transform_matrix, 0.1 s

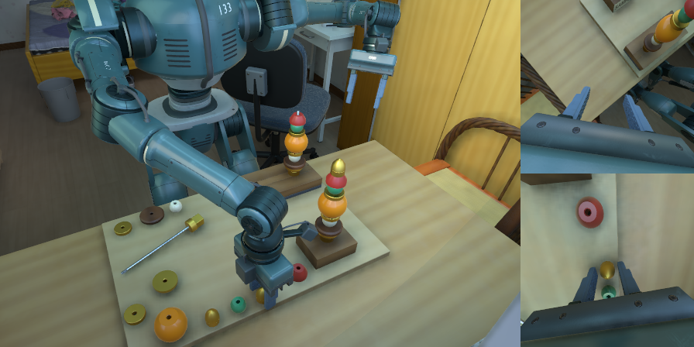R 607 -80 814, 0 0 -100, 99 16 0, 37. L 306 357 969, 27 -32 -91, -77 -64 0, 60. Base. Camera 958 -255 1404, -71 34 -62, 44 90 0
right matrix: -0.162 0.987 -0.001 0.607 0.987 0.162 0.002 -0.080 0.002 -0.001 -1.000 0.814; gripper: 0.037
left matrix: 0.581 -0.768 0.270 0.306 -0.696 -0.641 -0.324 0.357 0.422 0.001 -0.907 0.969; gripper: 0.060
base: 0.000 0.000 0.000

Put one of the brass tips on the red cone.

right matrix: -0.163 0.987 0.001 0.607 0.987 0.163 0.002 -0.080 0.001 0.002 -1.000 0.811; gripper: 0.013
left matrix: 0.581 -0.768 0.270 0.306 -0.696 -0.641 -0.325 0.357 0.422 0.001 -0.907 0.969
